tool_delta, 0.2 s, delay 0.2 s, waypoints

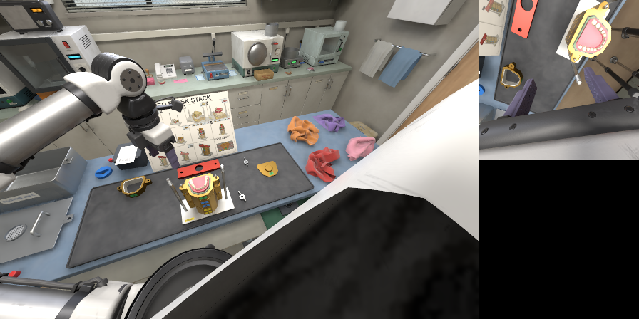R -216 340 307, 0 100 0, 84 0 -54, 78. Base. Camera 609, 0 75 66, 100 0 0

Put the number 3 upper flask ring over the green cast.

R468408529500500499530 B500499500
